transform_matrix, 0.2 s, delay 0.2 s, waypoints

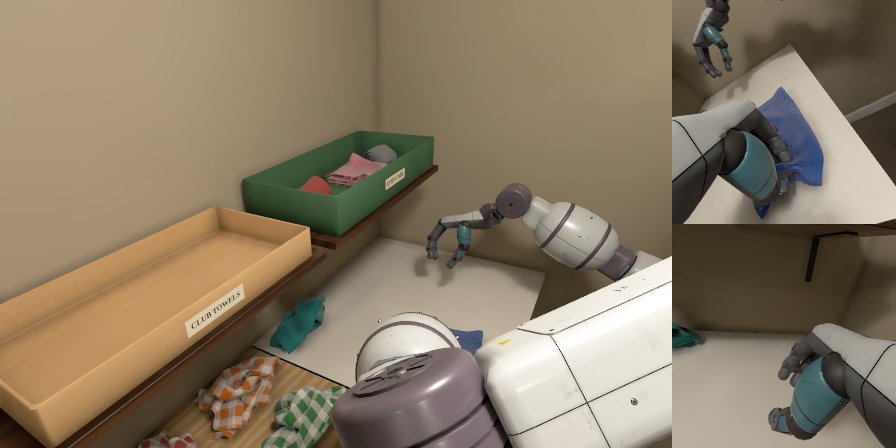R 649 -257 905, 18 39 -90, 96 -25 8, 44, tips 21 26 153, 30 90 155, 6 90 154. L 479 97 802, 1 -6 -100, -22 97 -6, 9, tips 22 -46 151, 30 -73 153, 6 -76 152. Base. Camera 200 774 1518, 57 -71 -41, -79 -61 -5
right matrix: 0.198 0.964 0.180 0.649 0.883 -0.255 0.395 -0.257 0.426 0.081 -0.901 0.905; gripper: 0.044; thumb: 0.021 0.026 0.153; index: 0.030 0.090 0.155; middle: 0.006 0.090 0.154
left matrix: -0.975 -0.223 0.014 0.479 -0.224 0.973 -0.062 0.097 0.000 -0.064 -0.998 0.802; gripper: 0.009; thumb: 0.022 -0.046 0.151; index: 0.030 -0.073 0.153; middle: 0.006 -0.076 0.152
base: 0.000 0.000 0.000

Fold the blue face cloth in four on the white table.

right matrix: 0.198 0.964 0.177 0.649 0.884 -0.254 0.392 -0.257 0.423 0.079 -0.903 0.905; thumb: 0.021 0.025 0.153; middle: 0.006 0.089 0.154
left matrix: -0.976 -0.217 0.011 0.478 -0.218 0.975 -0.045 0.097 0.000 -0.047 -0.999 0.798; gripper: 0.000; thumb: 0.022 -0.051 0.150; index: 0.030 -0.069 0.152; middle: 0.006 -0.073 0.153
base: 0.001 0.000 0.000
